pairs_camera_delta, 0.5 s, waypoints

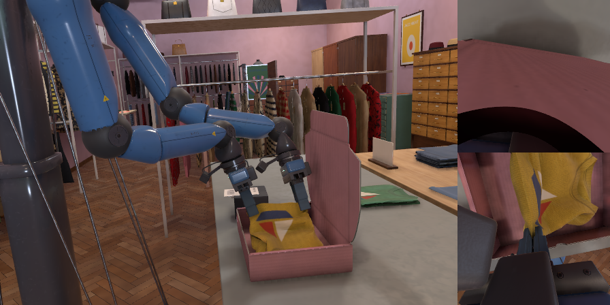R 64 158 951, 37 92 9, 7 7 -100, 7. L 206 146 961, 26 95 -19, 4 -21 -98, 8. Base. Camera 430, -7 -98 -19

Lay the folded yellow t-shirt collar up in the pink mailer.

R: position x=+0 y=+21 z=+28 rotation rx=+2.2 ry=-0.3 rz=-0.5 grip=-3 | L: position x=+0 y=+21 z=+27 rotation rx=+2.4 ry=-0.4 rz=+0.2 grip=-2 | base forward=+0 left=+0 turn_left=+0.0
